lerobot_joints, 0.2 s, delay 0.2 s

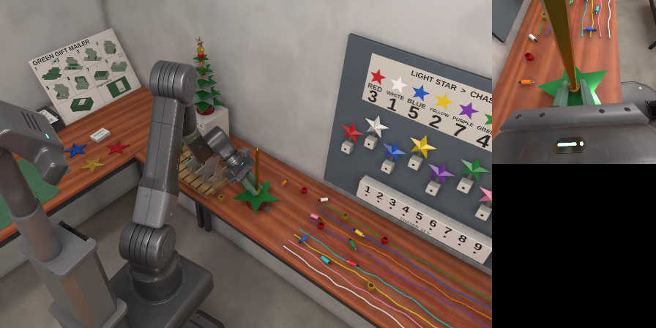R joints -15 45 108 -55 57 -33, 496 -81 72, 1 -70 -71, -100 -2 0, 22. Torso joints 427. Base. Camera -365 -581 1112, 62 39 -68, 53 -85 0
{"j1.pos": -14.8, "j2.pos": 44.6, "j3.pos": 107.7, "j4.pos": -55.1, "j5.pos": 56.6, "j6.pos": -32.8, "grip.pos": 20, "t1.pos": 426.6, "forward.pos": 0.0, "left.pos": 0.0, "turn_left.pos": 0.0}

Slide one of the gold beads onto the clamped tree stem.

{"j1.pos": -14.8, "j2.pos": 45.0, "j3.pos": 107.8, "j4.pos": -55.3, "j5.pos": 56.2, "j6.pos": -32.3, "grip.pos": 30, "t1.pos": 426.6, "forward.pos": 0.1, "left.pos": 0.1, "turn_left.pos": 0.0}
